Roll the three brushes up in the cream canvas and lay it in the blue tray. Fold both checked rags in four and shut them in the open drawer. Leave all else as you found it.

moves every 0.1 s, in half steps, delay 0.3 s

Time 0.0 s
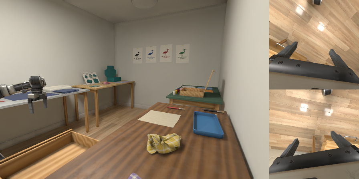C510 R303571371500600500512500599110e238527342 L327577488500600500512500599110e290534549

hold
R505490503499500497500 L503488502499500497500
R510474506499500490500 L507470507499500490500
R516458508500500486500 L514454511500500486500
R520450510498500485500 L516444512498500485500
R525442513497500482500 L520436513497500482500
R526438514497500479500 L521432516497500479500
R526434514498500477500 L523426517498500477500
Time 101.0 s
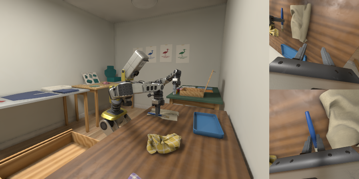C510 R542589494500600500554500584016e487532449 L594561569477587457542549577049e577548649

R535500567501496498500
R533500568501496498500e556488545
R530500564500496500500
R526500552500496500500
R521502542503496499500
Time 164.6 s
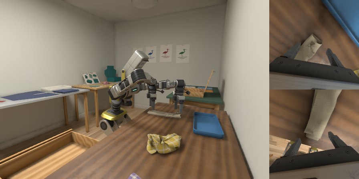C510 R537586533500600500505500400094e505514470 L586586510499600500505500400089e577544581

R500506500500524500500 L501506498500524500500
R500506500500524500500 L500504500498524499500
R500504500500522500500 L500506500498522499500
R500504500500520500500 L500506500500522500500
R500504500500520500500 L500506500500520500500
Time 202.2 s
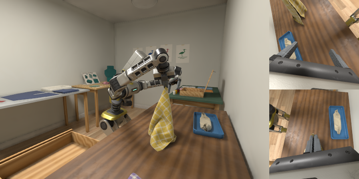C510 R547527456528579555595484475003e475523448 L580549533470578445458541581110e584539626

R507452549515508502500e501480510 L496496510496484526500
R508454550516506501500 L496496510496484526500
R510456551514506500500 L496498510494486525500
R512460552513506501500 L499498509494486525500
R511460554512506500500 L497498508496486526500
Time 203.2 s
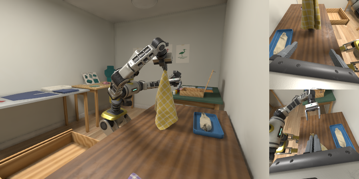C510 R551502484536562570591494459003e477516453 L578547539458554427421517559110e581548640

R510472544510504499500 L500498504496490517500
R511476542509504501500 L498498503498490515500
R510480537508504503500 L498498503498492515500
R505488522 L501498503497496508500
L499500502
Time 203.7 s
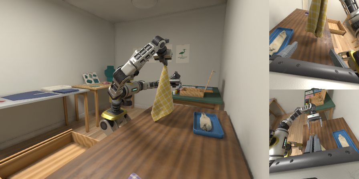C510 R555494497538556574589499454003e480512455 L578547540457544421413504550110e579550646

R500500500501500498500 L498500499500500500500
Re493498503
hold
R500500500
hold
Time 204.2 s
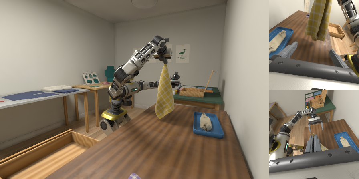C510 R556492501539553575588501453003e481511456 L578546541457541419412500547110e578551648

hold
hold
hold
hold
hold
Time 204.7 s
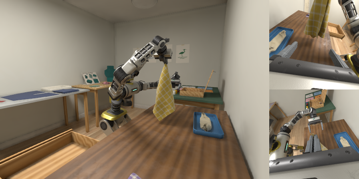C510 R556492501539553575588500453003e480511457 L578546541457541420412500547110e578551648

hold
hold
hold
hold
hold
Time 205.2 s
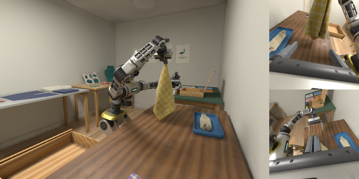C510 R556492501539553575588501453003e480511457 L578546541457541420412500547110e578551648

hold
hold
hold
hold
hold
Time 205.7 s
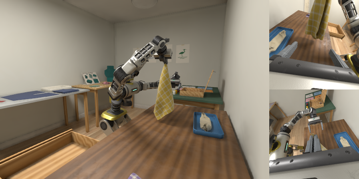C510 R556492501539553575588501453003e480511457 L578546541457541420412500547110e578551648

hold
hold
hold
hold
hold
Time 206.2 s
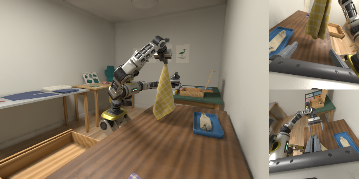C510 R556492501539553575588500453003e480511457 L578546541457541420412500547110e578551648

hold
hold
hold
hold
hold
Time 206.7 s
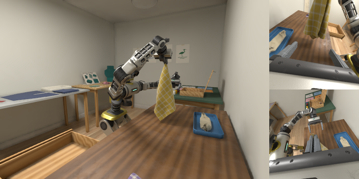C510 R556492501539553575588500453003e480511457 L578546541457541420412500547110e578551648

hold
hold
hold
hold
hold
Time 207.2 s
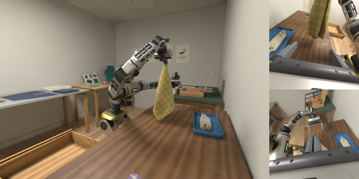C510 R556492501539553575588500453003e480511457 L578546541457541420412500547110e578551648

hold
hold
hold
hold
hold
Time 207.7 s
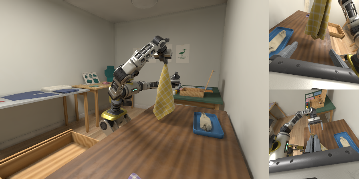C510 R556492501539553575588500453003e480511457 L578546541457541420412500547110e578551648

hold
hold
hold
hold
hold
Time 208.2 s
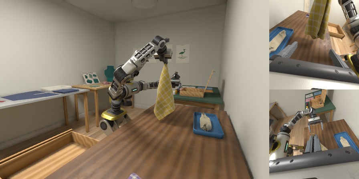C510 R556492501539553575588501453003e480511457 L578546541457541420412500547110e578551648

hold
hold
hold
L488514490495500504460
L476528478490500505460
L470538469486500508460
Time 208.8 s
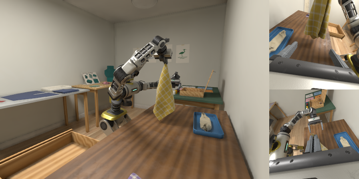C510 R556492501539553575588501453003e480511457 L578546541457541420412500547110e578551648

L467542467483500508479
L463544465483500508500
L465542466483500508500
L469538471486500508500
L473532476489500507500
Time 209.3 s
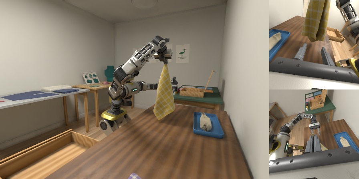C510 R556492501539553575588501453003e480511457 L570555534455528415412500547049e578558648

L485518486493500503500
hold
hold
L500500500
hold
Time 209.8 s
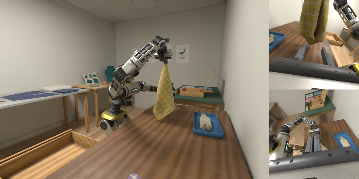C510 R556492501539553575588501453003e480511457 L564563527453517413412500547049e577567645

hold
hold
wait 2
L497498493500490500490
L492498486500480500500e500476512
L487496483500474500500
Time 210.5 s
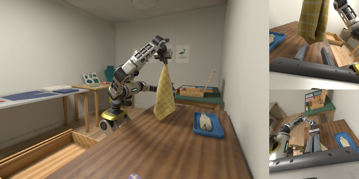C510 R556492501539553575588501453003e480511457 L564563527453517413412500547049e577567645

L489496484500472500500
L491496487500478500500
L495498492500486500500
L496498495500490500500
L488496490499494502500
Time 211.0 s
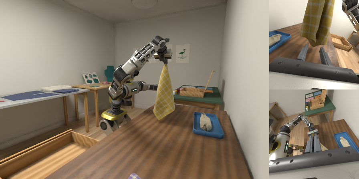C510 R556492501539553575588500453003e480511457 L561563524470517406405500530039e578560647

L477494483498496503500
L483498487501494503500e500390469
L503500499503488499500e484368473
L506498499500480500500
L498496492500472500500
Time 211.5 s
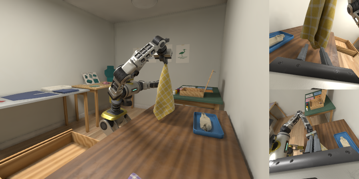C510 R556492501539554575588501453003e480511457 L558562521479516404402500522039e579545645

L499498487501470498500e471402434
L498498489501474498500e477436443
L497500493503484499500e486464463
hold
L500500500500498500500
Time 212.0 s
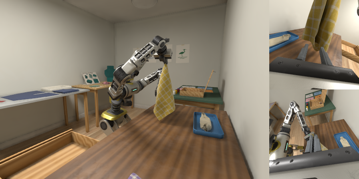C510 R556492501539553575588501453003e480511457 L557561519498516401400500502039e573512632

L500500500
hold
hold
hold
hold
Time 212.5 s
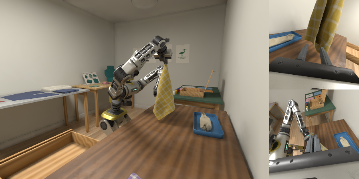C510 R556492501539553575588501453003e480510457 L557561518506517402400500494039e571507627

L502500489
L502500478
L504498472
L505498470
L503500473
L501498477
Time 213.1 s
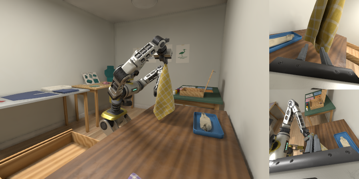C510 R556492501539553575588501453003e480510457 L557561516505517402400500495039e571507624

L501498487
L500500496
hold
hold
hold
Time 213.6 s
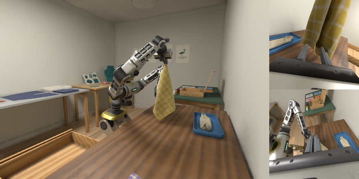C510 R556492501539553575588500453003e480510457 L558560509505517402400500495039e572507618

L500500500499500502460
hold
hold
hold
hold
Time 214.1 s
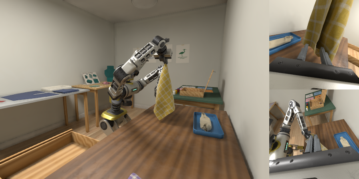C510 R556492501539553575588500453003e480510457 L558561509505517402400500495038e572507618

hold
hold
hold
hold
hold
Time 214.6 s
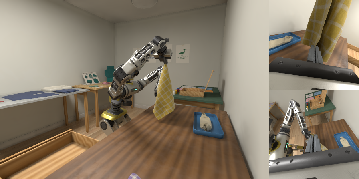C510 R556492501539553575588501453003e480510457 L558560509505517402400499495002e572508618

hold
hold
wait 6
R493500503497498498500 L505496508505504496500
R490500505492494497500 L508494514509506489500
R486500508490490496500 L511492516510506488500
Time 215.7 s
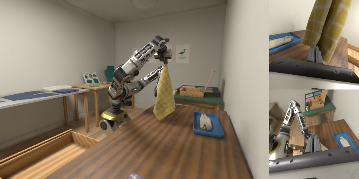C510 R556492501539553575588501453003e480510457 L558560509505517402400499495002e572508618

R483502508492490495500 L511492516510508488500
R480504509490488494500 L513490520511508486500
R480504509489488495500 L512488522514508485500
R479504510489488495500 L515486521514510485500
R478504512487486494500 L517486522515510484500
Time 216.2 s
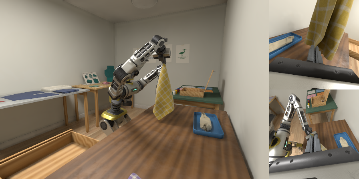C510 R553493503537557574591495459003e480510457 L560559512502524403400508500002e570505624

R476504511485486493500 L516484524515510484500
R474504512485486493500 L516482524516512482500
R474506512488484492500 L520482525516512482500
R472510511486484491500 L522482528516510482500
R470512510485484493500 L522480528517512480500e498520532
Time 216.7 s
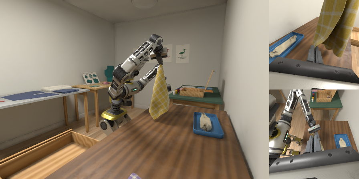C510 R547494506531564571595485472003e479509457 L564555519498537407403522511002e566504635

R469510511485484493500 L522476528517512480500e506526528
R468512513485484493500 L524476529517512480500e506524520
R468514513484482492500 L524476529517512480500e500512514
R471516512484482492500 L520474529517512480500e496502507
R474518512485484493500 L516470527519512481500
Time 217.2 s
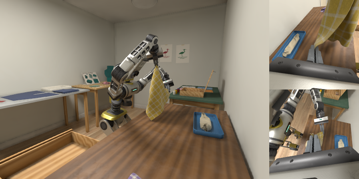C510 R539496509525571566596476489003e477509457 L570549526496552414411537526002e566509644

R473520513485484493500 L513468527520512480500
R474522514485484493500 L513468525518512479500
R478522517485482490500 L513466525517512480500
R479522518485482490500e490496501 L514466523517512480500
R482522517485484493500 L512468522517512480500
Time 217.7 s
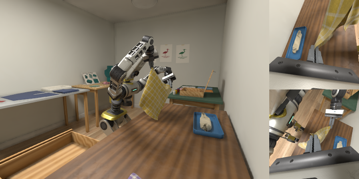C510 R531501513521579558595469509003e474509456 L576541534498566425423547543002e564509647

R482522517485486493500 L510468521517512480500
R482520517485484493500 L510470521516510482500
R483518515487484494500 L509472520516510482500e500492488
R486516515487486494500 L510474518516510482500
R489514514488488492500 L508476517515510484500
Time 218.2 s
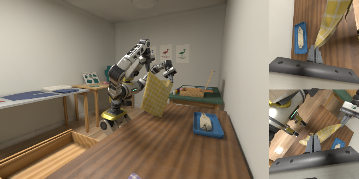C510 R525508518519585549589464528003e473508456 L579532541504577437439552560002e562505644

R489514514488488492500 L504476517514510485500
R490514515489488495500 L504478517514508485500
R491512514490488496500 L502480515511508486500
R491510514492488495500 L501482513510508488500
R492510512492490495500 L501484513510508488500
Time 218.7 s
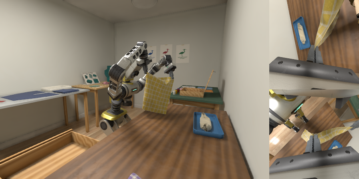C510 R521512522519589541582463544003e473507457 L581525546511585448454551573002e561502641

R495508508490492496500 L502486511509506489500
R497504505 L500492507506504494500
hold
R500500500
hold
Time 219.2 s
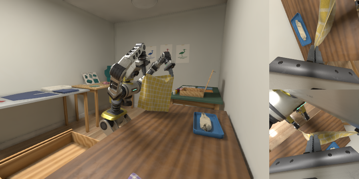C510 R519515525519592534575464555003e474506458 L582520550519588456465548580002e558499640

hold
hold
hold
hold
hold
